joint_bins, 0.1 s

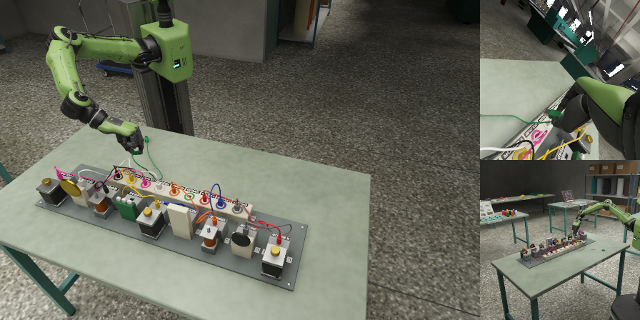R joints -29 121 78 49 86, 536 -435 178, 22 7 -97, 62 76 19, 4, tips 17 33 124, 16 59 125, 7 45 63, -11 44 56. Torso joints 559. Base. Camera 1342 -663 796, -58 49 -66, 65 76 -1

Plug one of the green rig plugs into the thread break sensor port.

127 131 131 107 125 0 128 130 127 128 127 127 128 128 128 128 128 128 124 128 128 128
